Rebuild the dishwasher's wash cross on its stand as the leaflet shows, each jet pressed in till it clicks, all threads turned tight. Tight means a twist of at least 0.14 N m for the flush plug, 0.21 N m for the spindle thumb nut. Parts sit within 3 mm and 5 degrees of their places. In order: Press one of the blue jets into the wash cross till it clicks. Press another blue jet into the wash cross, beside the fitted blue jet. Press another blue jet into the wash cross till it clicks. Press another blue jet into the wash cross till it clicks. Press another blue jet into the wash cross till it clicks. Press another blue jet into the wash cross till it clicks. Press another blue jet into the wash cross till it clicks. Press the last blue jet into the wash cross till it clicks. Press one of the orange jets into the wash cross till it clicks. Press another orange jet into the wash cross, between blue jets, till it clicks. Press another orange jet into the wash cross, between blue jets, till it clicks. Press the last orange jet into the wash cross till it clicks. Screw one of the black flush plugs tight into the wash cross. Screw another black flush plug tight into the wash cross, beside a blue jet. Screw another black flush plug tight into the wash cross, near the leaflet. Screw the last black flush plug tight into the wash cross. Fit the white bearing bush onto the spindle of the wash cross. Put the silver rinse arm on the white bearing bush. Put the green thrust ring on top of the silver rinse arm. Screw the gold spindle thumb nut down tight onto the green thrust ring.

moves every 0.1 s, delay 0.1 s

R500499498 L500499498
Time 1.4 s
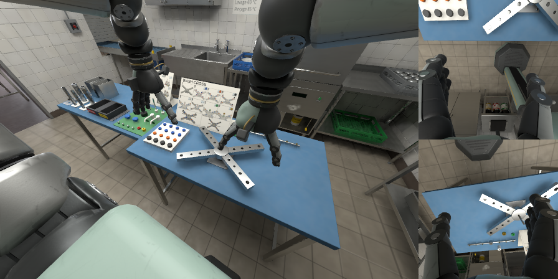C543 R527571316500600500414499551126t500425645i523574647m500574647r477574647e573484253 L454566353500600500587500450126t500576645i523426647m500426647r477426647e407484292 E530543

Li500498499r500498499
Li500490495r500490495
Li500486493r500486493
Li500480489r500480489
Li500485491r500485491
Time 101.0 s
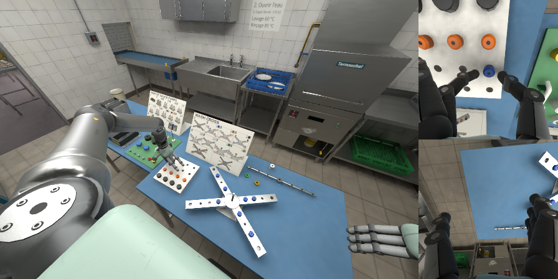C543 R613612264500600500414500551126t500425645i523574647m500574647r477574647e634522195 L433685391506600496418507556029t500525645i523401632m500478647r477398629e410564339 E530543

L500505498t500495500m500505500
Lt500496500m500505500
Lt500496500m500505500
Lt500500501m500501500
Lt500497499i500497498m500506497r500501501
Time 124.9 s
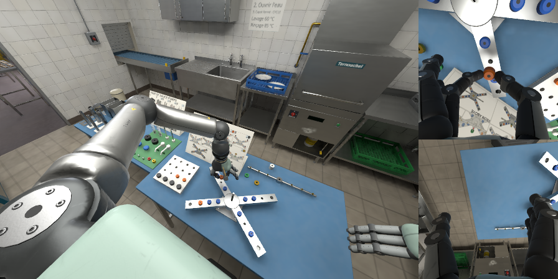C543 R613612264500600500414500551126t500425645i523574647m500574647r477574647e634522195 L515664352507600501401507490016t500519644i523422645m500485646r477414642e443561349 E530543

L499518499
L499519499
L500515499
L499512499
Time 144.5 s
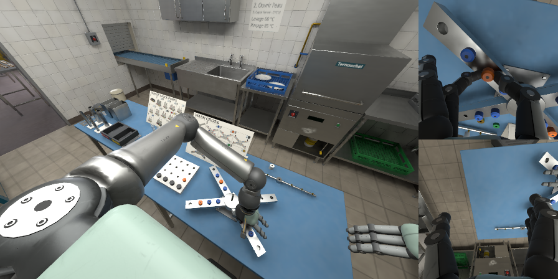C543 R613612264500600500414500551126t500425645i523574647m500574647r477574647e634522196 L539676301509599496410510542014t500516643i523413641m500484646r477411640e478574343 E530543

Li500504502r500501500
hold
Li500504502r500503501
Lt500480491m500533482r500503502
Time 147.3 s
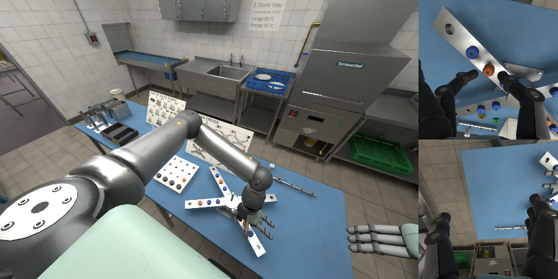C543 R612612264500600500414500551126t500425645i523574647m500574647r477574647e633522196 L539671300506600497409507542033t500525645i523398630m500475647r477397629e481570343 E530543

L499499500
hold
hold
L500503500
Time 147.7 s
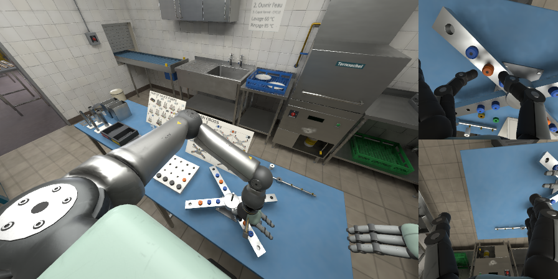C543 R612612264500600500414500551126t500425645i523574647m500574647r477574647e633522196 L539671300506600497409507542034t500526645i523398629m500475646r477397629e480570343 E530543

L500507500
L499508500
L498506500t500499500m500501500
L498504500t500497499m500503499
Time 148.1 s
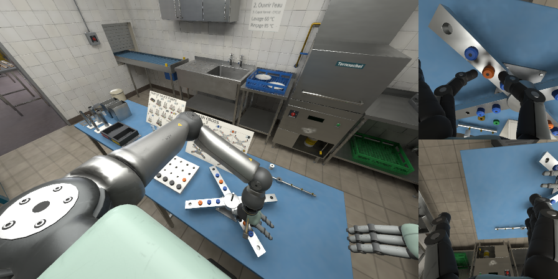C543 R612612264500600500414500551126t500425645i523574647m500574647r477574647e633522196 L539673300506600497409507542034t500526645i523398629m500475646r477397629e481572342 E530543

L499503500t500494498i500503503m500508498r500502502
Lt500499500i500499500m500500501r500500499
Lt500497500i500501501m500504500r500501500
Lt500500501i500499499m500499501r500499499
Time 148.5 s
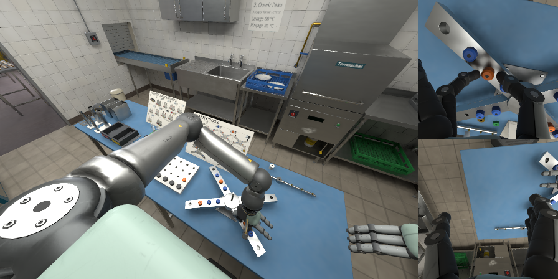C543 R612612264500600500414500551126t500425645i523574647m500574647r477574647e633522196 L539675301506600497409507542027t500523644i523398630m500478646r477399630e481573342 E530543

Lt500497500m500504500
Lt500496500m500504500
Lt500496500
Lt500496500m500505500r500498498
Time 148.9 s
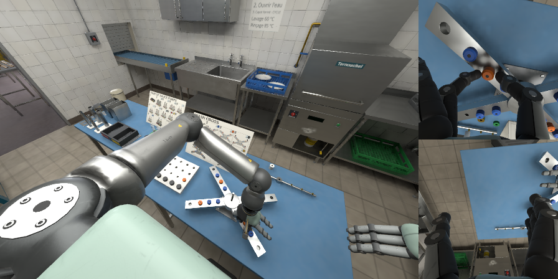C543 R612612264500600500414500551126t500425645i523574647m500574647r477574647e633522196 L539675301506600497409507542022t500520645i523400632m500481646r477399631e481573342 E530543

Lt500496500m500499500
Lt500499500m500503499
Lt500496499i500499499m500509497r500500499
Lt500493497i500503502m500515494r500503503
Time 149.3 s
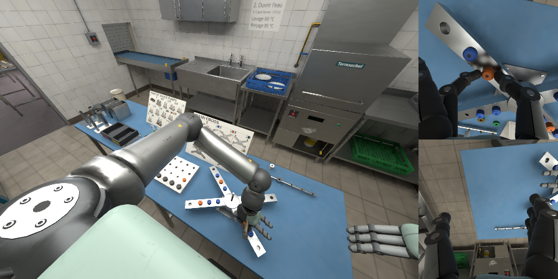C543 R612612264500600500414500551126t500425645i523574647m500574647r477574647e633522196 L539675301506600497409507542019t500518645i523400632m500481647r477400631e481573342 E530543

Lt500492496i500506505m500515494r500506505
Lt500490497i500506505r500506505
Li500505503r500506505
Li500504503r500505504
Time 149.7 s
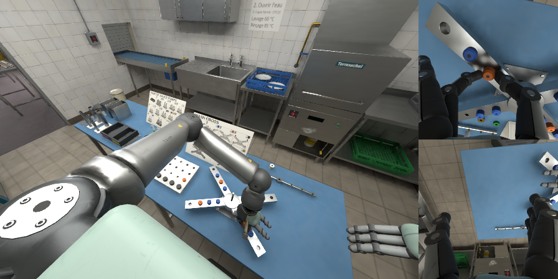C543 R612612264500600500414500551126t500425645i523574647m500574647r477574647e633522196 L539675301506600497409507542017t500518645i523408638m500484646r477407637e481573342 E530543

Li500503502
Li500505503m500514495r500502501
Lt500491496i500502501
Li500502501r500502501
Lt500490496i500503501m500515495r500504502
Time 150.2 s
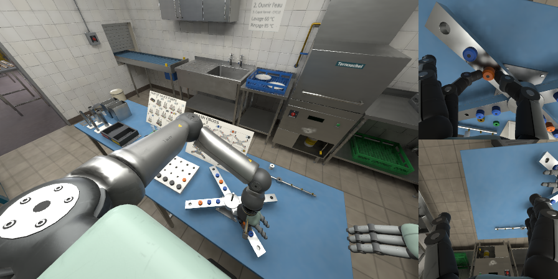C543 R612612264500600500414500551126t500425645i523574647m500574647r477574647e633522196 L539675301506600497409507542017t500518645i523413641m500484646r477411640e481573342 E530543

Lt500489496i500504502m500516494r500504503
Li500504502m500517494r500504502
L498499499i500505502
L498498499r500499499
L498496500i500504502r500502501
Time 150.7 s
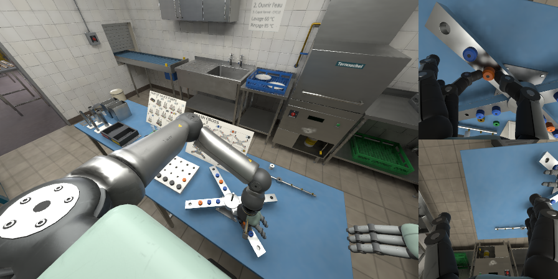C543 R612612264500600500414500551126t500425645i523574647m500574647r477574647e633522196 L539675300506600497409507542017t500518645i523419644m500484646r477417643e481573342 E530543

L499495500
L498495500
L498495499
L499494500
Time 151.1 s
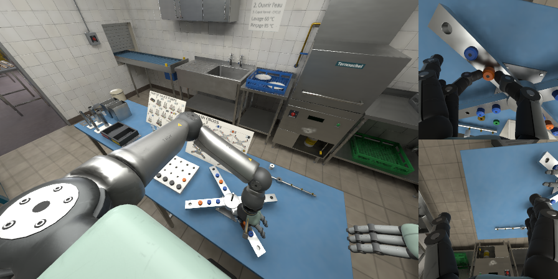C543 R612612264500600500414500551126t500425645i523574647m500574647r477574647e633522196 L539673300506600497409507542016t500518645i523422645m500484646r477418644e480572343 E530543

L499494500
L498493499
L498492499
L499494499
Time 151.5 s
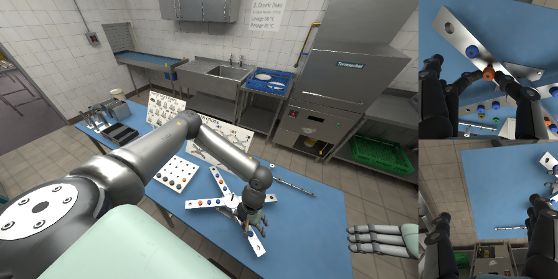C543 R612612264500600500414500551126t500425645i523574647m500574647r477574647e633522196 L539671300506600497409507542016t500518645i523422645m500484646r477418644e480570343 E530543

hold
hold
hold
L498492500
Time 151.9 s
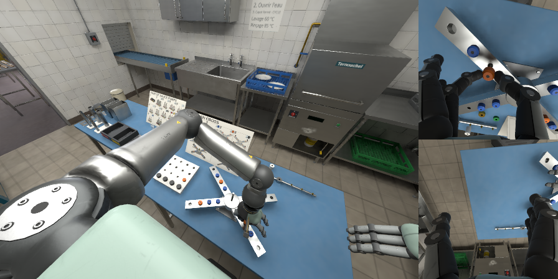C543 R612612264500600500414500551126t500425645i523574647m500574647r477574647e633522196 L539669300506600497409507542016t500518645i523422645m500484646r477418644e480570343 E530543

L498484500m500515494r500501500
L495476501
L489473503e488480508
L471481512500497500500t500490496m500514495r500503501e470484512
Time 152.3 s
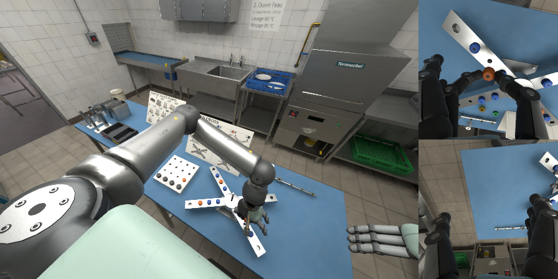C543 R612612264500600500414500551126t500425645i523574647m500574647r477574647e633522196 L537660301507600497409507542017t500518645i523422645m500484646r477419644e478564345 E530543

L453493521500495500500e450492514
L443501525499495500500e439497511
L442502526500495500500
L442503526500495500500
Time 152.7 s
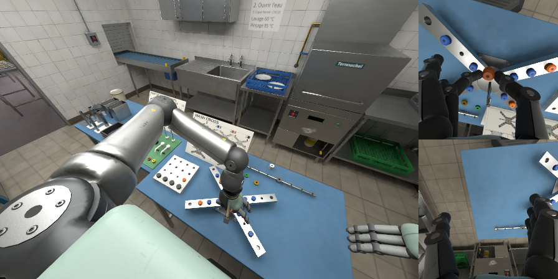C543 R612612264500600500414500551126t500425645i523574647m500574647r477574647e633522196 L518659310507600497407507535017t500518645i523422645m500484646r477422645e460561349 E530543

L445504527500495500500
L446506529500494500500e431495489
L448507532500494501500
L450509536501495501500
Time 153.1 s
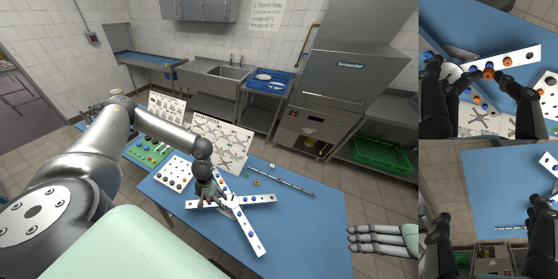C543 R613612264500600500414500551126t500425645i523574647m500574647r477574647e634523195 L494661322507600497404508527017t500518645i523422645m500484646r477422645e429560347 E530543

L452512537501495500500
L454513539500494500500
L456514541500494500500
L460516543501495500500e477499485
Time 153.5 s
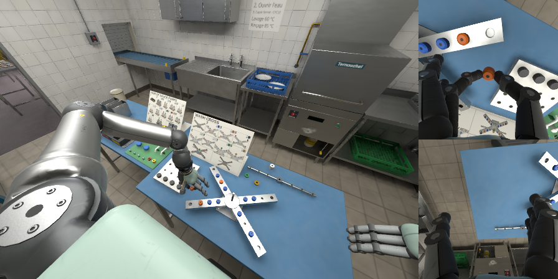C543 R613612264500600500414500551126t500425645i523574647m500574647r477574647e634523196 L474667339507600498402507519017t500518645i523422645m500484646r477422645e406560337 E530543

L461517543501495500500e486498490
L463516543500495500500
L464515541500495500500
L471512533501496500500
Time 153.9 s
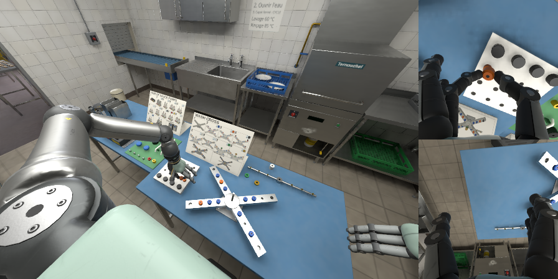C543 R613612264500600500414500551126t500425645i523574647m500574647r477574647e634522196 L455675361507600498401507511017t500518645i523422645m500484646r477422645e397560331 E530543

L479508524501497500500
L488504512
hold
hold
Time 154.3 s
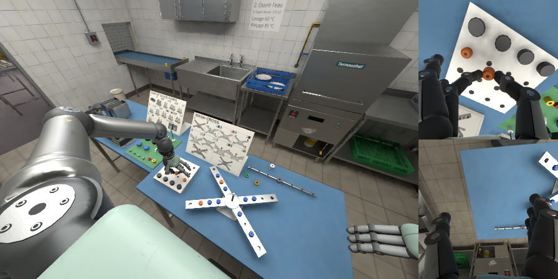C543 R613612264500600500414500551126t500425645i523574647m500574647r477574647e634522195 L449678367507600499401508508017t500518645i523422645m500484646r477422645e397561331 E530543

hold
hold
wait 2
L501499498
hold
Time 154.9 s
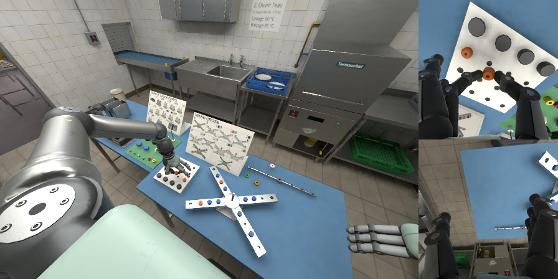C543 R613612264500600500414500551126t500425645i523574647m500574647r477574647e634522196 L449678367507600499401507508017t500518645i523422645m500484646r477422645e397561331 E530543

hold
hold
L499507499500500494500
L498514500500500490500
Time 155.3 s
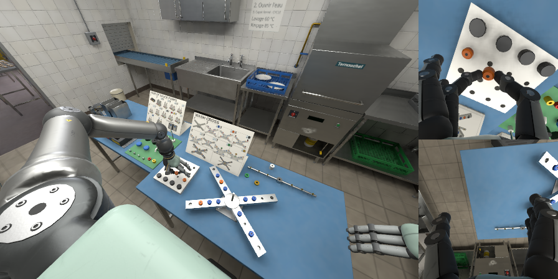C543 R613612264500600500414500551126t500425645i523574647m500574647r477574647e634522196 L450678367509600499401509508017t500518645i523422645m500484646r477422645e397561331 E530543

L497513500500499493500
L499509500
L500508499500500499500
L500507499
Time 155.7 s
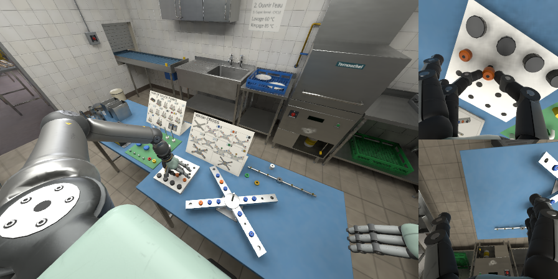C543 R613612264500600500414500551126t500425645i523574647m500574647r477574647e634522196 L449684367517598499402517508017t500518645i523422645m500484646r477422645e396563329 E530543

L500506498
L500505498
hold
hold
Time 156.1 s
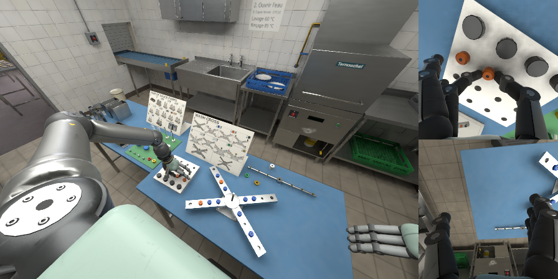C543 R613612264500600500414500551126t500425645i523574647m500574647r477574647e634522196 L449686367517598499402517508016t500518644i523422645m500483646r477422645e396564330 E530543

hold
hold
Lt500496499m500507498
L500499499t500501500m500501500
Lm500499500
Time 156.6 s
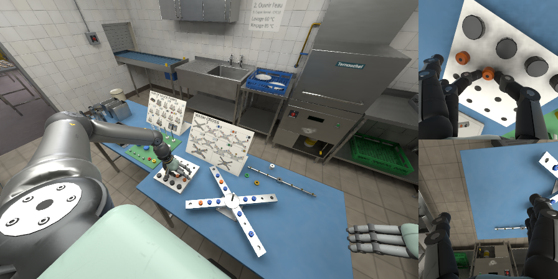C543 R613612264500600500414500551126t500425645i523574647m500574647r477574647e634522196 L449686367517599499402517508018t500518644i523422645m500482647r477422645e396564330 E530543

L499499499t500501500
L499498499t500501500m500500499
Lt500502500m500500499
L500498499t500506500i500498499m500495500r500498499
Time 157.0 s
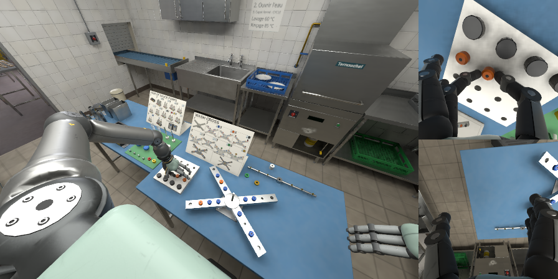C543 R613612264500600500414500551126t500425645i523574647m500574647r477574647e634522196 L449686367517598499402517508021t500519644i523422645m500481647r477422645e396564330 E530543

L500495499500500501500t500508500i500487493m500493500r500488494
L501486499500500503500t500506500i500485491m500494500r500486492
L501477499501500505500i500486492m500497500r500486492
L501476498501500507500i500488491r500487491
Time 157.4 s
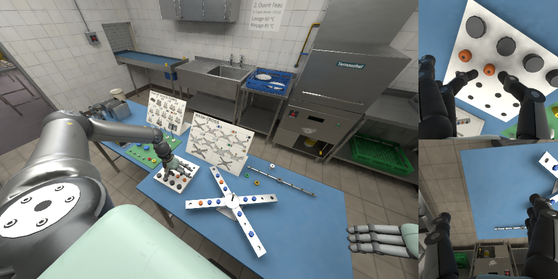C543 R613612264500600500414500551126t500425645i523574647m500574647r477574647e634522195 L449682367514599499401515508033t500526645i523410639m500475647r477411639e396563329 E530543

L501480498500500507500i500490492r500489492
L501488499500500504500i500493494r500493494
hold
L500499499r500499499
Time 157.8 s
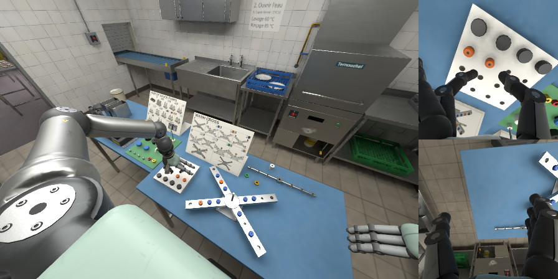C543 R613612264500600500414500551126t500425645i523574647m500574647r477574647e634522196 L449675367507600500401507508034t500527645i523399630m500475647r477399631e396561330 E530543

Li500499499r500496496
L500500499t500499500m500502500r500497497
L500507499m500504499e506499505
L501514499t500495499i500503503m500509498r500499499
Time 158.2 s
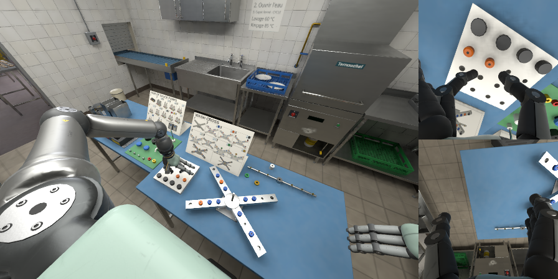C543 R613612264500600500414500551126t500425645i523574647m500574647r477574647e634522196 L449677367507600500401507508032t500526645i523398629m500476646r477401632e397560331 E530543

L501515500t500501500i500499500m500501500r500496497
L500515499t500497499i500501501m500504499r500497497
L499513499t500501501i500499499m500496501r500496496
L499511499t500500501m500500501r500498498
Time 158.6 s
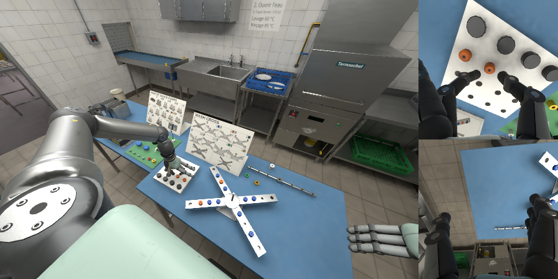C543 R613612264500600500414500551126t500425645i523574647m500574647r477574647e634522195 L449683367507600499401507507026t500524644i523400631m500480646r477399630e399563332 E530543

L500510498t500497501m500503501
L500509499t500496500
L500505499t500495500m500505500
Lt500496500m500505500
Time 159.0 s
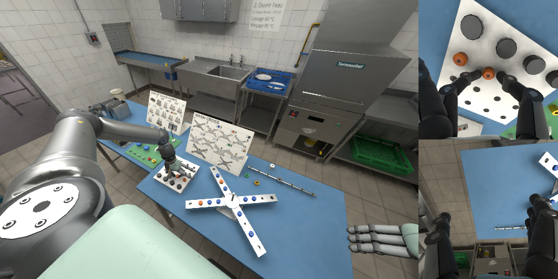C543 R613612264500600500414500551126t500425645i523574647m500574647r477574647e634522196 L449687368506600500400506507023t500522645i523400631m500482647r477397629e401564333 E530543

Lt500496500m500505500
Lt500496500m500500499
Lt500499500m500503499
Lt500496499i500499499m500509497r500503502
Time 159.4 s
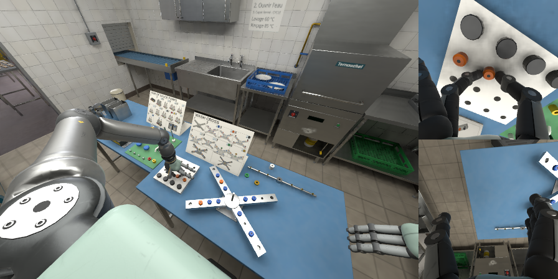C543 R613612264500600500414500551126t500425645i523574647m500574647r477574647e634522196 L449687368506600500400506507019t500520645i523399631m500483647r477397629e401564334 E530543

Lt500493498i500503502m500515495r500506505
L501501499t500491497i500506505m500516494r500506505
L500500499i500507505r500506505
Li500505504r500506505
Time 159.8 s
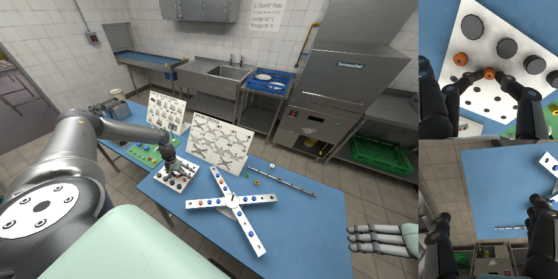C543 R613612264500600500414500551126t500425645i523574647m500574647r477574647e634522196 L449687368506600500400506508017t500520644i523405636m500486646r477403633e401564334 E530543

Li500504502r500507505
Lr500507504
Lr500507504
Li500498499r500507504
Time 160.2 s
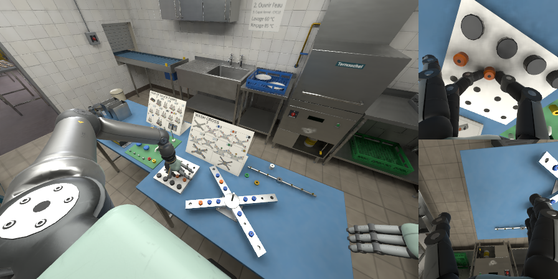C543 R613612264500600500414500551126t500425645i523574647m500574647r477574647e634522196 L449687367507600500401507508017t500520644i523414642m500486646r477411639e401564333 E530543

Lr500507504
L500498499r500507504
L500493499r500506503
L500485499
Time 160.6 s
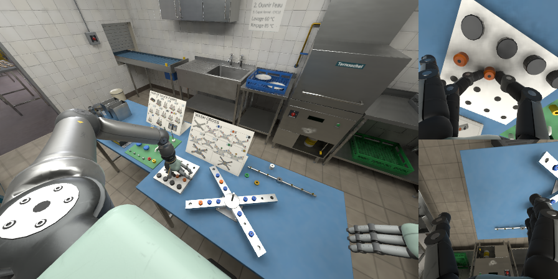C543 R613612264500600500414500551126t500425645i523574647m500574647r477574647e634522196 L449686367507600500401507508017t500520644i523412641m500486646r477419644e401564333 E530543

L502475497
L505470492500501500500
L517473477500502500500
L531480463500504500500
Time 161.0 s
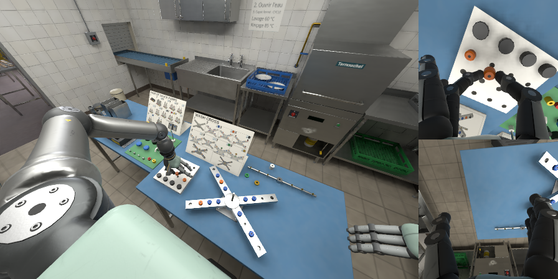C543 R613612264500600500414500551126t500425645i523574647m500574647r477574647e634522195 L452676365507600500401507508016t500520644i523411640m500486646r477421645e397561331 E530543

L537485456499505500500e510497508
L540485454499506500500e516498512
L540486454500506500500e522499515
L540488453500505500500
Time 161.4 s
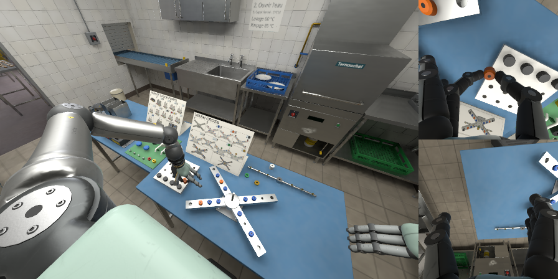C543 R613612264500600500414500551126t500425645i523574647m500574647r477574647e634522196 L468669346507600499402507516016t500520644i523411640m500486646r477422645e399559333 E530543

L542489455500505500500
L544490458499505500500
L547492461499506500500
L550494463499506500500e563503522
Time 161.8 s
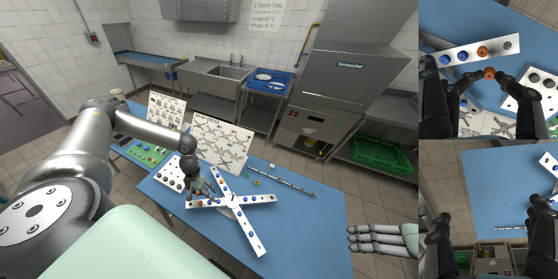C543 R613612264500600500414500551126t500425645i523574647m500574647r477574647e634522196 L487664328507600498403507524016t500520644i523411640m500486646r477422645e414561342 E530543

L552496465499506500500
L552498468500505500500
L553499470500505500500
L553500472500506500500
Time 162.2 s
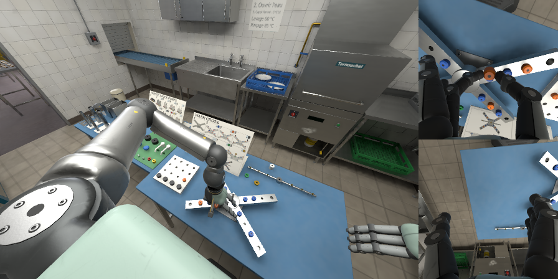C543 R613612264500600500414500551126t500425645i523574647m500574647r477574647e633522196 L510664313506600498406507532016t500520644i523411640m500486646r477422645e443563349 E530543

L553501473500505499500e566506492
L550501476500505499500e558503489
L541500480500504499500
L528500485499503500500
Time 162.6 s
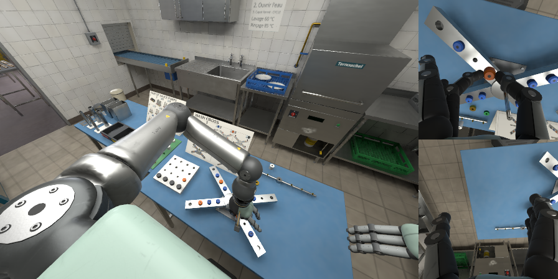C543 R612612264500600500414500551126t500425645i523574647m500574647r477574647e633522196 L535664302506600497409507540016t500520644i523411640m500486646r477422645e476566345 E530543

L514500493
L503499498
hold
hold
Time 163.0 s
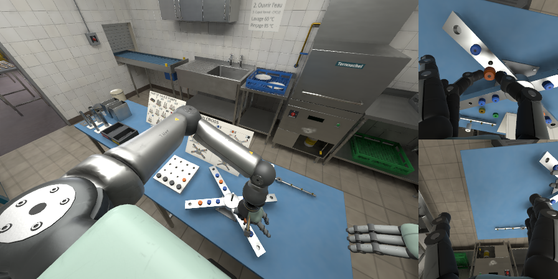C543 R612612264500600500414500551126t500425645i523574647m500574647r477574647e633522196 L539664300506600496409507541016t500520644i523411640m500486646r477422645e480567344 E530543

hold
hold
L499500500t500491497m500513495r500501500
L498500501
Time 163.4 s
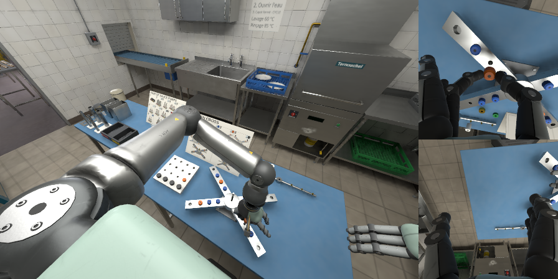C543 R612612264500600500414500551126t500425645i523574647m500574647r477574647e633522196 L539664300506600496409507541016t500520644i523411640m500486646r477422645e480567344 E530543

hold
hold
L498499499
hold
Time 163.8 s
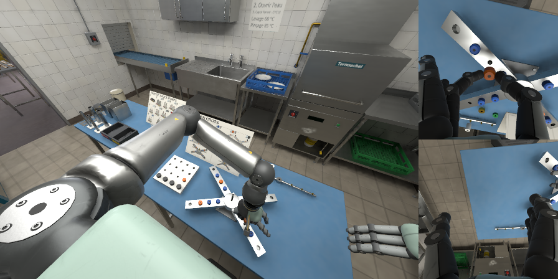C543 R612612264500600500414500551126t500425645i523574647m500574647r477574647e633522196 L539664300506600496409507541017t500520644i523411640m500486646r477423645e479567344 E530543

L499504499501500500500
L500513500
L500518500501500499500
L499517499
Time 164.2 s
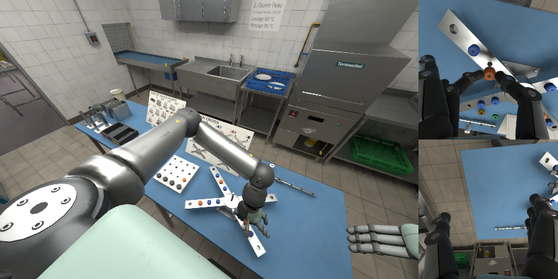C543 R612612264500600500414500551126t500425645i523574647m500574647r477574647e633522196 L539668300506600497409507541017t500520644i523411640m500486646r477423645e480569343 E530543

L498513499
L498510500
L499506500
L498503499
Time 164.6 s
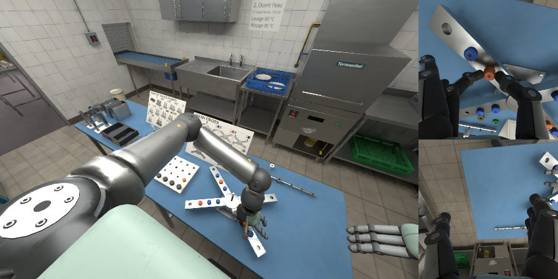C543 R612612264500600500414500551126t500425645i523574647m500574647r477574647e633522196 L539674300507600498409507541016t500520644i523411640m500486646r477423645e480573342 E530543

L498502499
hold
hold
L497501500t500484493i500498499m500524489r500497499
